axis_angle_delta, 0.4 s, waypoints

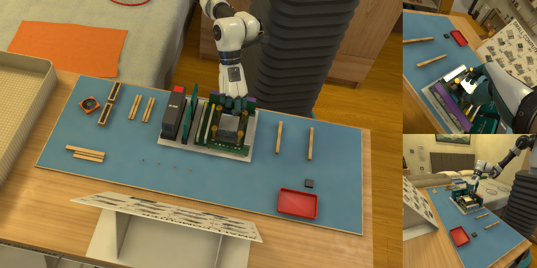R 434 -342 124, 0 1 -100, 100 6 0, 27, tips 15 26 124, 24 68 126, 6 68 125, -10 40 66, -21 39 60. Base. Camera 1174 -599 1113, -54 12 -83, 14 99 5

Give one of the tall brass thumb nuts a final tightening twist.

position: -1.1 -2.7 -0.6; rotation: 0.00 0.01 -1.00 29.1; gripper: 2.7; thumb: 0.0 0.0 0.0; index: 0.0 0.1 0.0; middle: 0.0 0.0 0.0; ring: 0.0 0.0 -0.1; little: 0.0 0.0 0.0
base: 0.0 0.0 0.0
